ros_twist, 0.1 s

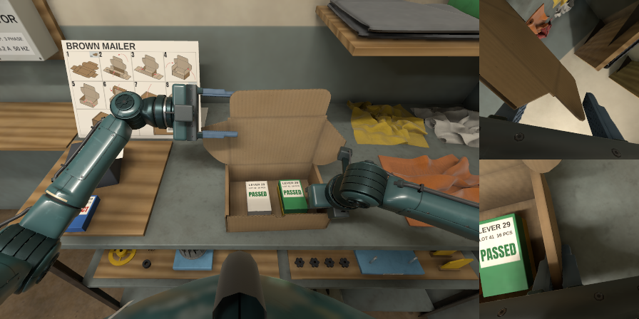R 434 -200 25, 43 1 -90, 4 -100 0, 9. L 516 15 231, 4 -100 -7, 56 -4 83, 70. Base. Head 0 46. Camera 108 1 513, 70 0 -72, 0 -100 0

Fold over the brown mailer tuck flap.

right_twist: {linear: {x: 0.000, y: 0.000, z: 0.000}, angular: {x: 0.00, y: 0.00, z: 0.00}}
right_gripper: {position: 0.007}
left_twist: {linear: {x: -0.006, y: 0.001, z: 0.009}, angular: {x: 0.04, y: -0.92, z: -0.03}}
left_gripper: {position: 0.070}
cmd_vel: {linear: {x: 0.000, y: 0.000}, angular: {z: 0.00}}
head: {pan: 0.00, tilt: 0.00}
